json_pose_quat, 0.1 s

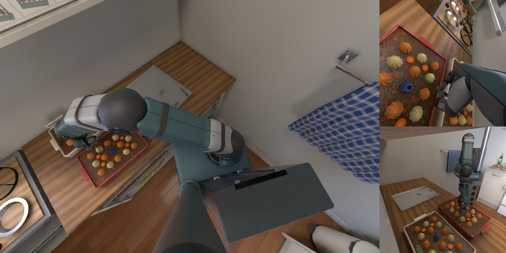R 291 603 125, 25 -25 -94, -9 96 -27, 1, tips 18 34 107, 19 55 108, 6 45 64. Base. Camera -6 159 790, 35 -9 -93, -25 -97 0
{"arm": {"position": [0.291, 0.603, 0.125], "rotation": [0.117, -0.062, 0.982, -0.132], "gripper": 0.001, "thumb": [0.018, 0.034, 0.107], "index": [0.019, 0.055, 0.108], "middle": [0.006, 0.045, 0.064]}, "base": [0.000, 0.000, 0.000]}

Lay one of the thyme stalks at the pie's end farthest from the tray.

{"arm": {"position": [0.251, 0.642, 0.125], "rotation": [0.130, -0.122, 0.975, -0.136], "gripper": 0.000, "thumb": [0.018, 0.036, 0.106], "index": [0.020, 0.051, 0.106]}, "base": [0.000, 0.000, 0.001]}
